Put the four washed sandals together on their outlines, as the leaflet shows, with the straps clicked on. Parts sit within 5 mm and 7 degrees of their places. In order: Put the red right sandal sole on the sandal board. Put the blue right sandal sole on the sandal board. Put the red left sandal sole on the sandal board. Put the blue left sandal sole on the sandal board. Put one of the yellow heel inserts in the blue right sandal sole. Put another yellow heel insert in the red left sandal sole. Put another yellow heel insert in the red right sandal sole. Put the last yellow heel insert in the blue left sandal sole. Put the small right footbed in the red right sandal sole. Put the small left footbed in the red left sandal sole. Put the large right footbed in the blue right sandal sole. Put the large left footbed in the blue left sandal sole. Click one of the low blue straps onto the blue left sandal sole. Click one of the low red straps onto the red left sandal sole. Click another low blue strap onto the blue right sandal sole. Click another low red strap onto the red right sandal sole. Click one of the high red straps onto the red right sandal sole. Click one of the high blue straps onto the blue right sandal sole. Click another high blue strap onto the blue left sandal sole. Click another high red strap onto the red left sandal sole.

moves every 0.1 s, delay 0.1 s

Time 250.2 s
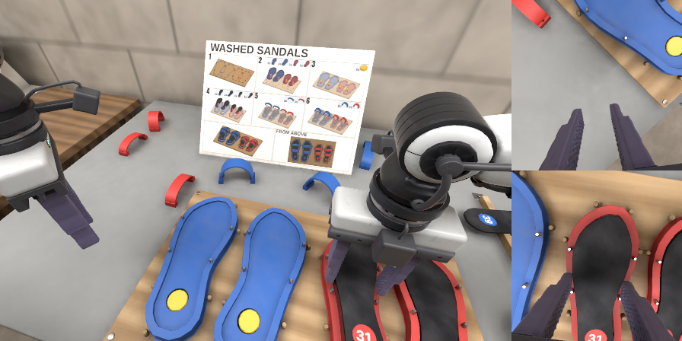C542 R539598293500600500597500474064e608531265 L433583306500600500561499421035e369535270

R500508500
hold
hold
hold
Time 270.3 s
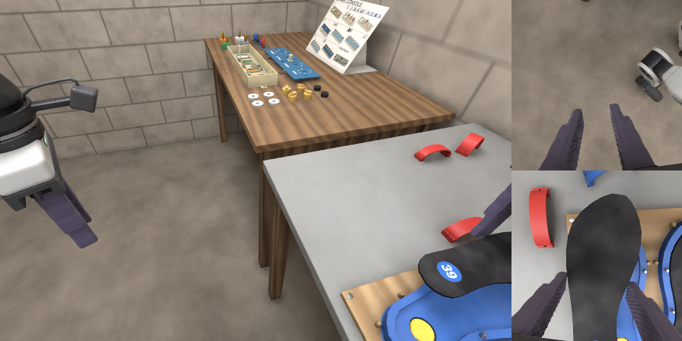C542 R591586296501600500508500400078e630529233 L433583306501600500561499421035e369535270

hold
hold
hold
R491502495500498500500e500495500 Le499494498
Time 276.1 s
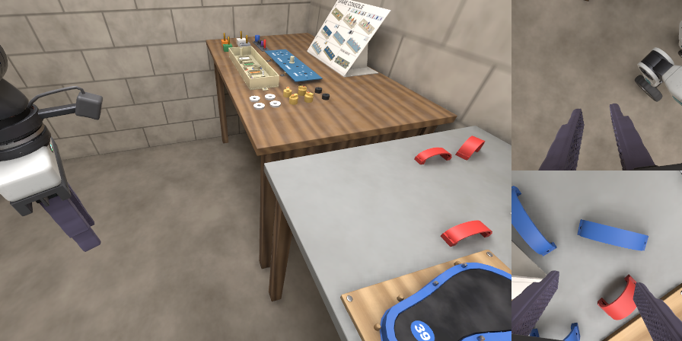C542 R673590214499600500445500417098e621538164 L433585306500600499561499421035e369535270

R521505473499507499500
R514503482499505499500
R508501491
hold
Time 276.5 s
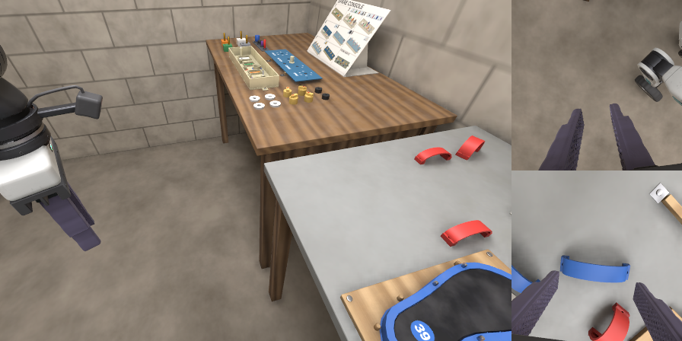C542 R681592204500600500438500422098e620537162 L433585306500600500561499421035e369535270

hold
hold
R501506501500500500530
R501511501500499500500
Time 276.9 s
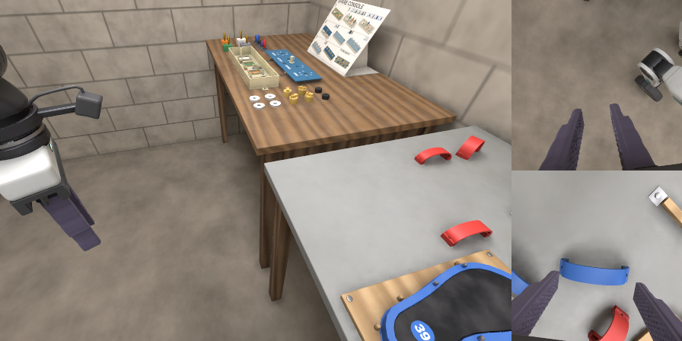C542 R681592204500600500438500422098e620537162 L433585306500600500561499421035e369535270

R501513502
R501513502
R501513501500499500500
R500514501
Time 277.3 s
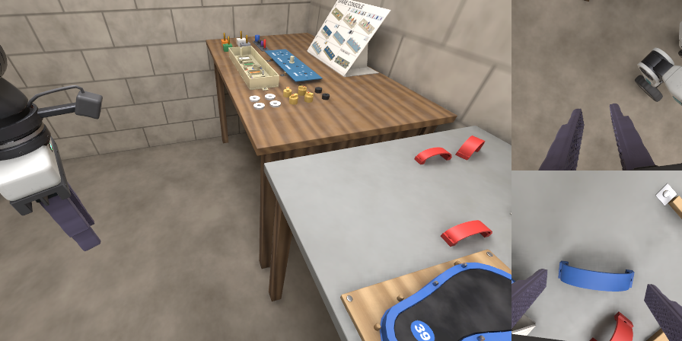C542 R682598204500600500439500421128e620537163 L433585306500600500561499421035e369535270

R500514500
R501514500
R500515500e499504498
R500514501e499504498
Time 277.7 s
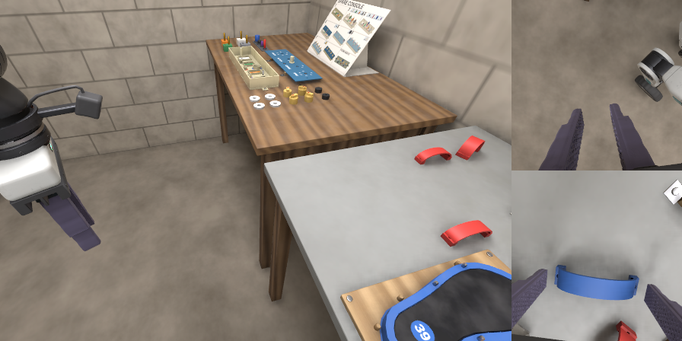C542 R682604205500600499439500421128e620538163 L433585306500600500561499421035e369535270

R500512500e499502498
R500510500e500501500
R500506500e500501500
Re500500499
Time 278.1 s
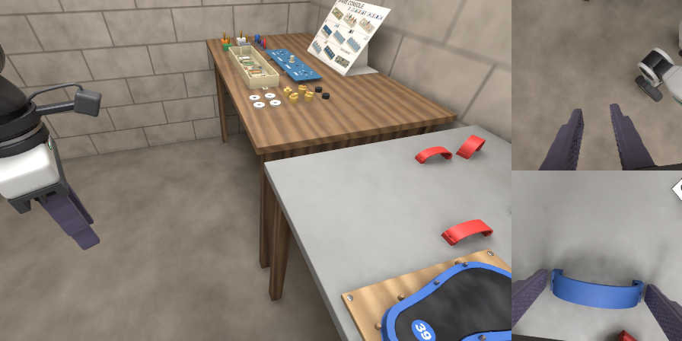C542 R682609205500600500439500421128e620538163 L433584306500600500561499421035e369534270

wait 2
R500500500500500500460
R500500500500500500460
R500500500500500500460
hold
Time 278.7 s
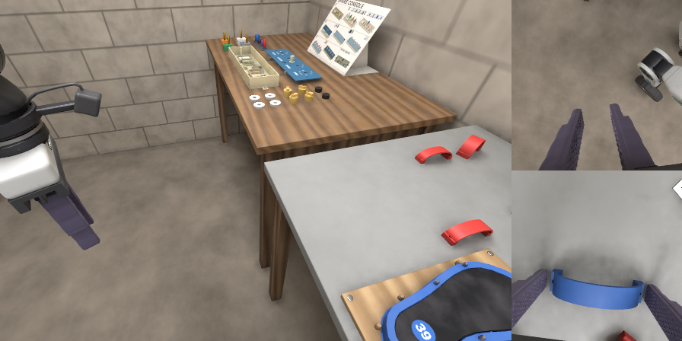C542 R682609205500600500439500421128e620538162 L433584306500600500561499421035e369535270

R500500500500500500460
R500500500500500500490
R500498500500500500490
R500488500500500500490
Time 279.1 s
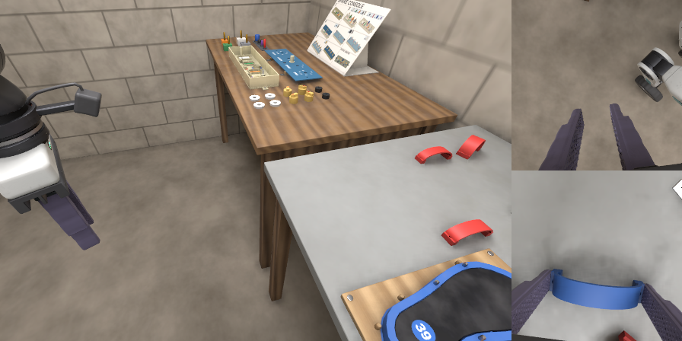C542 R682609205500600500439500421115e620538162 L433584306500600500561499421035e369535270

R498477502500499500500
R491468509500497500500
R482466517500495500500e499499498
R472472526500492500500e499502499
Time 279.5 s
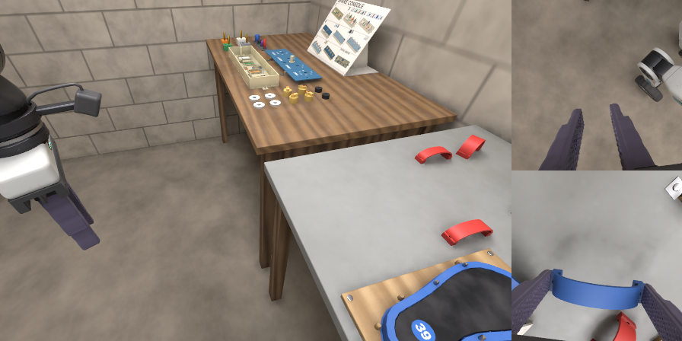C542 R679598207500600500442500419115e620537162 L433584306500600500561499421035e369535270

R466480534500490501500e501502501
R462487537500489501500
R460491539500488501500
R457493542500487501500
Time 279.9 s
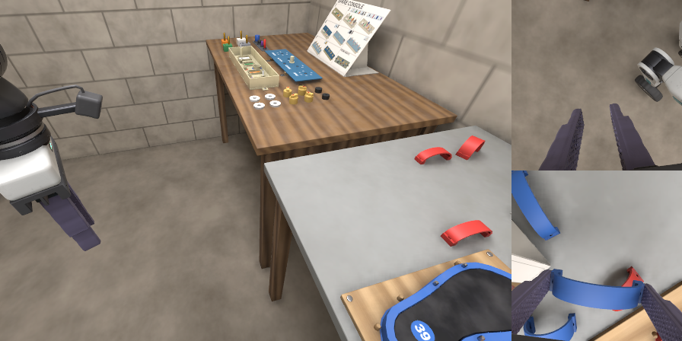C542 R664590222501600500455500411115e620538162 L433585306500600500561499421035e369535270

R454494545500486501500
R453496545500486501500e514502521
R453498545501486501500e515503526
R453499546501486501500
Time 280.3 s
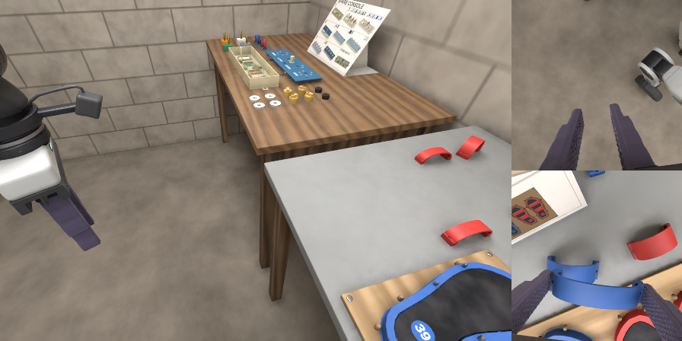C542 R644588241501600499474500404115e624537169 L433585306500600500561499421035e369535270

R453502546500486501500
R453504545500486501500
R453505545501486501500
R453506545501486501500
